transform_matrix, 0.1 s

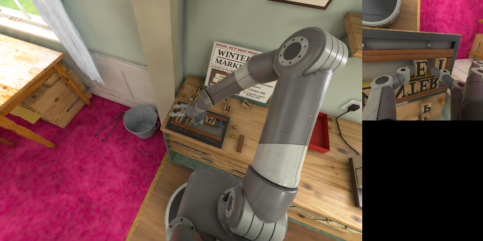R 461 301 55, 1 31 -95, 3 95 31, 40, tips 0 -32 176, 30 119 162, 0 31 178, -30 119 162. Base. Camera 2 178 878, 46 17 -87, 35 -94 0
matrix: -1.000 0.030 0.010 0.461 0.031 0.949 0.313 0.301 0.000 0.313 -0.950 0.055; gripper: 0.040; thumb: 0.000 -0.032 0.176; index: 0.030 0.119 0.162; middle: 0.000 0.031 0.178; ring: -0.030 0.119 0.162
base: 0.000 0.000 0.000

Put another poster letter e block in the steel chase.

matrix: -0.999 0.032 0.005 0.462 0.032 0.947 0.319 0.317 0.006 0.319 -0.948 0.054; gripper: 0.039; index: 0.030 0.124 0.158; middle: 0.000 0.030 0.178; ring: -0.030 0.124 0.158
